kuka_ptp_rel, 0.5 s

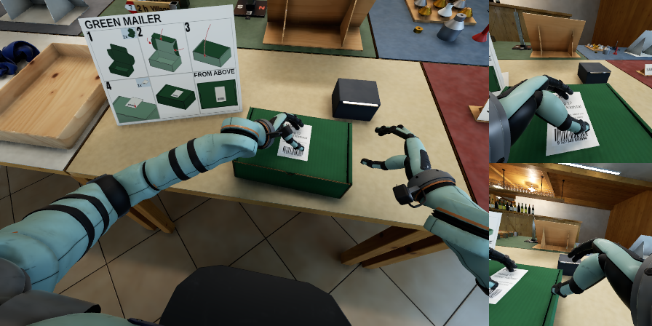R joints 7 49 -17 137 16 -53 102, 466 -195 164, 53 56 -63, 85 -32 43, 60, tips 13 3 105, 18 76 106, 3 75 105. L joints 44 27 -45 106 35 -62 111, 518 -45 106, 9 -76 -64, -99 -12 0, 60, tips 12 -3 105, 18 -76 106, 3 -75 106. Torso joints 228. Base. Head 11 50. Camera 140 13 558, 51 12 -85, 19 -98 -3

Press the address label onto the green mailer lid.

R: PTP_REL {A1 0.23, A2 0.00, A3 -0.08, A4 -0.29, A5 0.11, A6 0.07, A7 -0.03}
R: GRIP(59.5)
L: PTP_REL {A1 1.35, A2 -0.70, A3 -0.20, A4 -4.19, A5 0.17, A6 3.12, A7 -1.98}
L: GRIP(60.3)
L: SET_middle({middle_x 0.3, middle_y -1.1, middle_z -0.9})
